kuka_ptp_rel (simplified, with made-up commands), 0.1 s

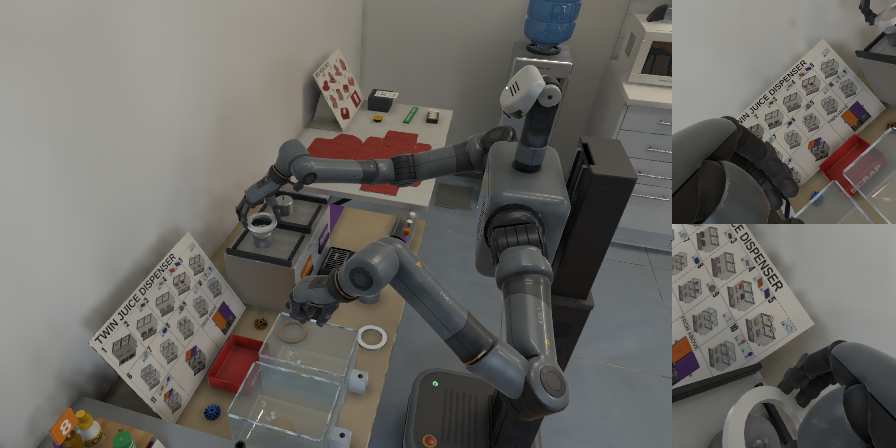R joints 62 16 -36 70 35 -74 19, 729 7 273, 4 -3 -100, 89 45 2, 80, tips 16 -5 124, 28 92 124, 6 92 125, -13 42 57. L joints -18 69 42 130 80 -79 11, 450 429 376, 8 -1 -100, -98 18 -9, 17, tips 17 -30 123, 25 -64 124, 6 -63 125, -13 -40 66. Torso joints 641. Base. Camera 247 1094 1115, 19 -79 -59, -97 -24 1

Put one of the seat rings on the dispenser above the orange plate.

R: PTP_REL {A1 -0.32, A2 -0.18, A3 -0.24, A4 -0.53, A5 -0.20, A6 0.75, A7 -0.12}
R: GRIP(65.3)
